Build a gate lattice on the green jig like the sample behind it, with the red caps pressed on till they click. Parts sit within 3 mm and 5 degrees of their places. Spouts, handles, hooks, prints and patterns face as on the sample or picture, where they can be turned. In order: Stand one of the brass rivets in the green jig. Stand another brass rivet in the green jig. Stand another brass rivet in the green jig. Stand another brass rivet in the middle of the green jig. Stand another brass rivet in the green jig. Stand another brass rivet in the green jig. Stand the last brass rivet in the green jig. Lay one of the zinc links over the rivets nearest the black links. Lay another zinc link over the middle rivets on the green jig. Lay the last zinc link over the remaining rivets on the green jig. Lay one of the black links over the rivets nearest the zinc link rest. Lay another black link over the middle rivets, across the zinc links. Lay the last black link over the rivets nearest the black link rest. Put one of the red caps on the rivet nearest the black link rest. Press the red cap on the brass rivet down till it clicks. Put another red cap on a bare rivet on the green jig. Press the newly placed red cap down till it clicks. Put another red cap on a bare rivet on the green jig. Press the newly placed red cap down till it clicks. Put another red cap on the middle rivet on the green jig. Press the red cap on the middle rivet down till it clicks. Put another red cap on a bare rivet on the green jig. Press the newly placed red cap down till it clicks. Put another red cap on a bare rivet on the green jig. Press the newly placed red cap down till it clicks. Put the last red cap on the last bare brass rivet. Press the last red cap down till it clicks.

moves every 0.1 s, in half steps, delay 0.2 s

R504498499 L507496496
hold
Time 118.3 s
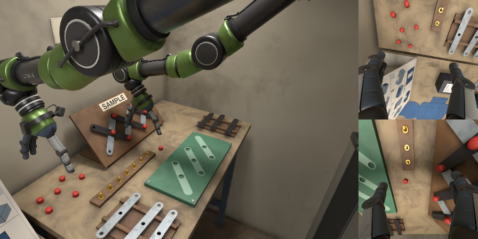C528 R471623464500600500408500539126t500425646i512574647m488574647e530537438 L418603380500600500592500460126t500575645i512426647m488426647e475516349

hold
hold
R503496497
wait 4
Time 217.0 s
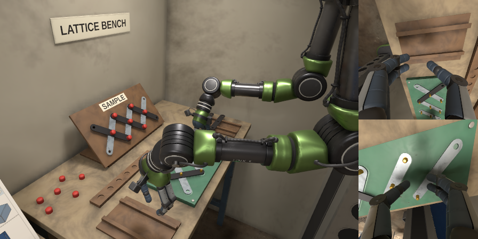C528 R533639470503600501568497573033t500474645i512525647m488525647e622564449 L491628368501600499423501564035t500526645i512474647m488474646e590561351

R567498641504588498500
R567496641504588498500
R567498641504590498500
R567498641502590499500
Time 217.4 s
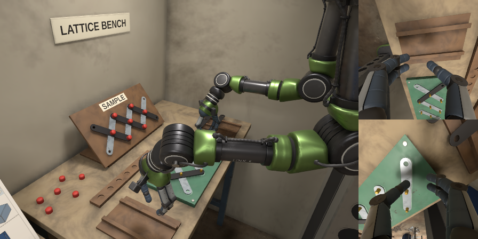C528 R543638492504600500594496534033t500474645i512525647m488525647e624564446 L491628368501600499423501564035t500526645i512474647m488474646e590561351

R564500640504588498500
R563502634504584498500
R555506618504572498500
R546510596502560499500
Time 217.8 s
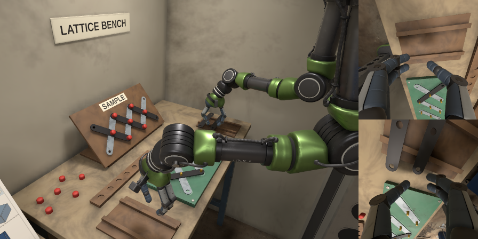C528 R553638514504600498599496487033t500474645i512525647m488525647e621564447 L491628368501600499423501564035t500526645i512474647m488474646e590561351

R530514566502540499500
R518514538502524499500
hold
hold
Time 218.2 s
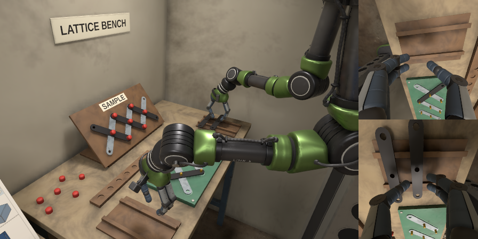C528 R560640528504600497590495457033t500474645i512525647m488525647e618564451 L491628369501600499423501564035t500526645i512474647m488474646e590561351

hold
hold
R503506501
R504514503503500501500
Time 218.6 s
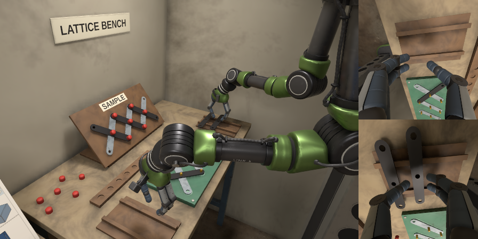C528 R560641529504600498589495454033t500474645i512525647m488525647e618564451 L491628369501600499423501564035t500526645i512474647m488474646e590561351

R505524504
R505532504
R504532503
R503526501t500504500i500496500m500496500
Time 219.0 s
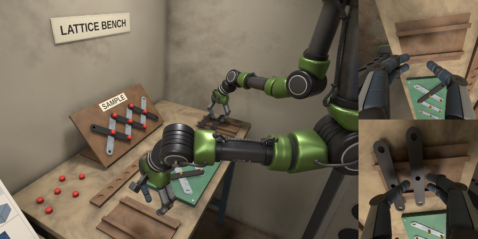C528 R561644530504600499589496454033t500474645i512525647m488525647e617564452 L491628369501600499423501564035t500526645i512474647m488474646e590561351

R501516502t500505500i500495500m500495500
R500510500t500505500i500495500m500495500
Rt500505500i500495500m500495500
Rt500501500i500498500m500499500
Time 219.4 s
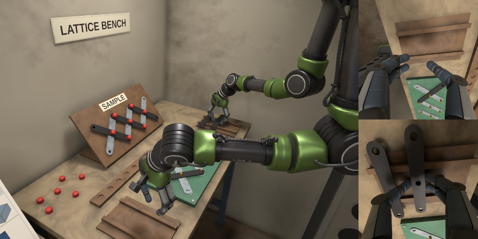C528 R561647531504600499589496454026t500478645i512521647m488521647e617564453 L491628369501600499423501564035t500526645i512474647m488474646e590561351

Rt500504499i500496499m500497499
R502500499t500508497i500494498m500494498
R502494499i500493498
R502486499t500509497i500492498m500493498
R503474496
R498460492501494502500
R492456477501482502500
